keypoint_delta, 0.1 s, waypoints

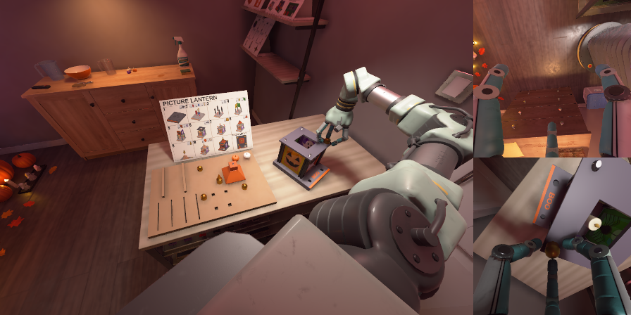R 387 466 559, 1 100 0, -56 0 83, 38, tips 0 -27 147, 24 13 146, -23 14 147. L -568 369 -187, 0 100 0, 76 0 64, 142, tips 0 82 147, 71 -41 147, -71 -41 147. Base. Head -40 46. Camera 646, 0 72 70, 100 0 0

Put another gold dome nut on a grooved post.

R492466500503501496498501503t500500500i501500500m499500500 L500500500500500500500500500 B500500500 E504500
